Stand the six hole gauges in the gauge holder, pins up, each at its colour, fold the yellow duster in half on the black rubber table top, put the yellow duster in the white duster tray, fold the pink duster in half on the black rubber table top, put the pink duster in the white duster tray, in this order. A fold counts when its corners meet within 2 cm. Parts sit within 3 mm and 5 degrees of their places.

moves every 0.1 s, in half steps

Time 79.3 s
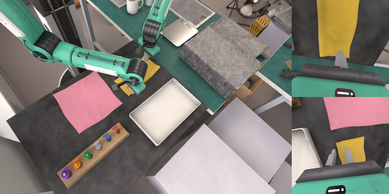C565 R496694352488598512431483571030e412641368 L519694399497600503430495571000e544612483

L575494461512500510500
L567494466512500510500
L551494475508500509500
L532496484504500504500
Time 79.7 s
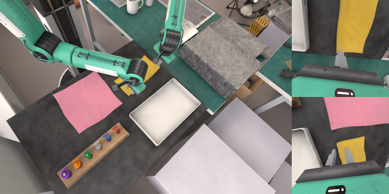C565 R496694351488598512431483570030e412641368 L534693392488599511431484570000e547611474

L514498492
hold
hold
hold
hold
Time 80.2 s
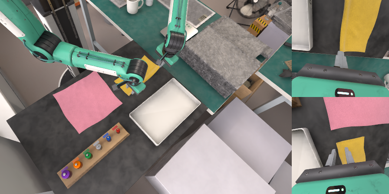C565 R496694352488598512431483571030e412641368 L536693391488599512431483570000e547611472

R497516500500496500500 L487516504500496500529
R496534501500492500500 L478534509500492500500
R496540501500492500500 L481540506500492500500e489514494
R499538501 L490536504
